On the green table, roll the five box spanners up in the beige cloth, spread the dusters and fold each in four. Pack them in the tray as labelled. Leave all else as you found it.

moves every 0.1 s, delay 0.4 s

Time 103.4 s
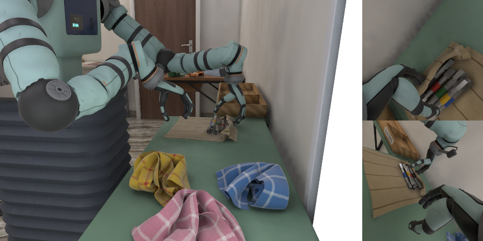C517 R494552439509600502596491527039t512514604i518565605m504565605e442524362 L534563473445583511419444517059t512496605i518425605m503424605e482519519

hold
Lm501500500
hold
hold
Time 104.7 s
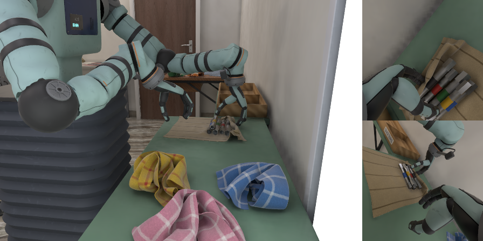C517 R494552439509600502596491527039t512514604i518565605m504565605e442524362 L536565472447584511418446517059t512497605i518425605m503425605e483519518

L507500500499500495500
L506499500499500495500
L506500499499500495500
L507500499499500495500
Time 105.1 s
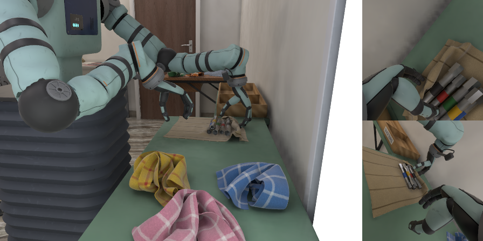C517 R494552439509600502596491527039t512514604i518565605m504565605e442524362 L541565472454588509413453518059t512497605i518425605m503425605e483518519

L507499499499500495500
L506500500499500495500
L506500500499500495500
L506500500499500495500
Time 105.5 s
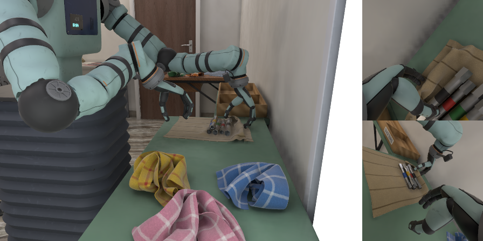C517 R494552439509600502596491527039t512514604i518565605m504565605e442524362 L545566471461592508410460519059t512497605i518425605m503425605e483518519

L503499500
hold
hold
R507498501500496500500 L499494501499501498500
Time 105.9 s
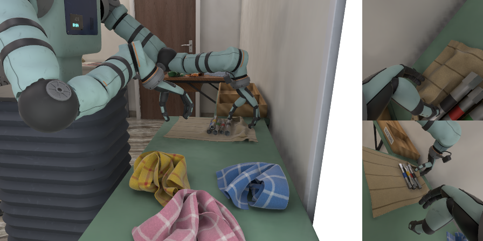C517 R494552439509600502596491527039t512514604i518565605m504565605e442524362 L548566471467594507408466519059t512497605i518425605m503425605e483518520

R515498501500493501500 L499489502499503496500
R517499501500492501500 L499487502499503496500
R517499501500491501500t500499500m500501500 L499488503499504497500i500501500
R522499502499490501500 L500490505498509496500t500499500m500501500
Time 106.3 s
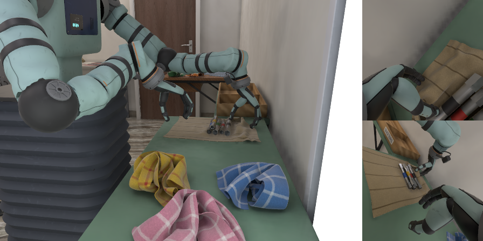C517 R496552439508600502595491531039t512514604i518565605m504565605e443523362 L548565471470595507407469521059t512497605i518425605m503425605e483519521

R527500504499488501500i500501500 L500493508497514496500t500498500i500502500m500502500
R530500506500487501500 L501495510496516496500t500496500i500504500
R530500506500487501500t500499500m500501500 L501495510496517496500t500498500i500502500m500502500
R529501505499487501500 L500495511497517496500t500496500i500503500
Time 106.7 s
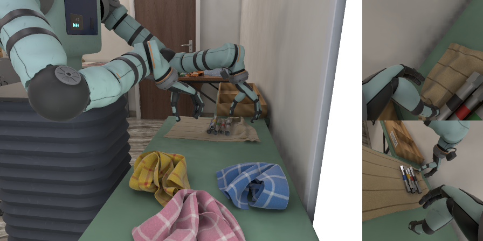C517 R506552439506600502589494545040t512513604i518565605m504566605e450517360 L548561473476597507408475532058t512496605i518425605m503425605e482519525

R530501505499487500500t500499500i500501500 L500495510497516496500t500499500i500501500m500502500
R530500505500487500500 L500494509496516496500t500496500i500503500
R529500505500487500500t500499500i500501500m500501500 L500494510496517496500t500499500i500501500m500502500
R529500505499487500500 L501495511497517496500
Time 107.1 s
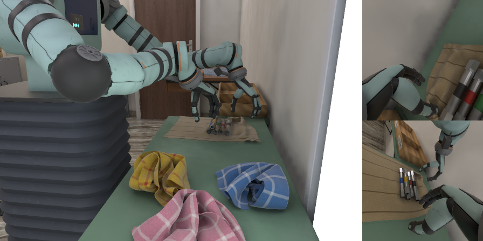C517 R519554442503600502578497562042t512512604i518566605m504567605e460510363 L549559477485599507419483556052t513493605i518429605m503427605e481519533

R530500505499487500500t500499500i500501500 L501495510497516496500m500502500
R530500505499487501500 L501495510496516496500
R530501505499487501500t501499500i500501500m500501500 L500495509496516497500t500499500i500501500m500502500
R530500505499487500500 L500495510497516496500t500496500i500503500
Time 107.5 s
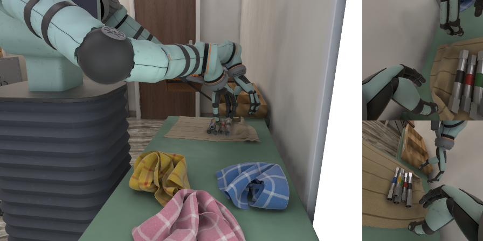C517 R533554444502600501564498577044t512512604i518567605m504568605e468504370 L550558482493600505435491575049t513491605i518430605m503429605e480519538

R527502505499487499500 L500496510497516496500t500499500i500501500
R518511504500490499500t500499500 L499506505498512498500
R508520502500494499500 L499515501500506500500
R501515499 L499510499500502500500
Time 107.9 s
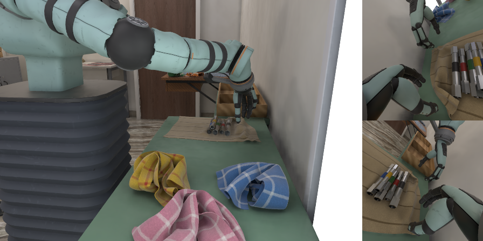C517 R546555446500600500549500587045t513511604i518568605m504568605e476500384 L551556485499600501453498588046t513490605i518431605m503431605e479517542

L499502499
hold
hold
hold
